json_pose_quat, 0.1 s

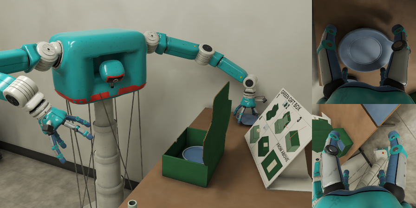R 466 -369 1103, 30 53 -79, -85 -23 -47, 126, tips 0 -73 123, 72 0 123, 0 72 123, -72 0 123. L 434 656 872, 1 0 -100, 100 5 1, 126, tips 0 78 120, 78 0 120, 0 -78 120, -78 0 120. Base. Camera 1220 -687 1524, -71 61 -36, 65 76 0
{"right": {"position": [0.466, -0.369, 1.103], "rotation": [0.319, -0.785, 0.531, 0.027], "gripper": 0.126, "thumb": [0.000, -0.073, 0.123], "index": [0.072, 0.000, 0.123], "middle": [0.000, 0.072, 0.123], "ring": [-0.072, 0.000, 0.123]}, "left": {"position": [0.434, 0.656, 0.872], "rotation": [0.006, 0.691, 0.723, 0.003], "gripper": 0.126, "thumb": [0.000, 0.078, 0.120], "index": [0.078, 0.000, 0.120], "middle": [0.000, -0.078, 0.120], "ring": [-0.078, 0.000, 0.120]}, "base": [0.000, 0.000, 0.000]}

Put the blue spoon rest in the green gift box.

{"left": {"gripper": 0.122, "thumb": [0.000, 0.065, 0.123], "index": [0.066, 0.000, 0.123], "middle": [0.000, -0.065, 0.123], "ring": [-0.066, 0.000, 0.123]}}
